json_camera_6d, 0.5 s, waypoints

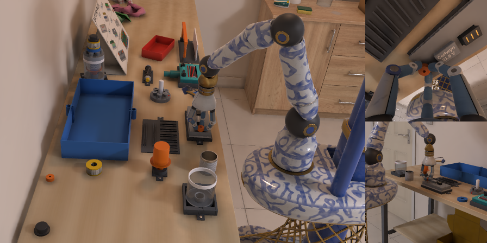R 68 17 1672, -10 82 56, 93 -13 36, 17, tips 0 -18 146, 10 8 144, -13 14 146. Base. Camera 994, 9 -83 -56
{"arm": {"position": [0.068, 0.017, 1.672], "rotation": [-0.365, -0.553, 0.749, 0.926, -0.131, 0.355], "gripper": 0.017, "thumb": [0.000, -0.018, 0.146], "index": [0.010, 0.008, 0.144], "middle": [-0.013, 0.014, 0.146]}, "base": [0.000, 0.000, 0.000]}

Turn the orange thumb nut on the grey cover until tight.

{"arm": {"position": [0.070, 0.020, 1.667], "rotation": [-0.223, -0.563, 0.796, 0.969, -0.041, 0.243], "gripper": 0.002, "thumb": [0.001, 0.002, 0.135], "index": [-0.007, -0.004, 0.131], "middle": [0.002, -0.016, 0.130]}, "base": [0.000, 0.000, 0.000]}
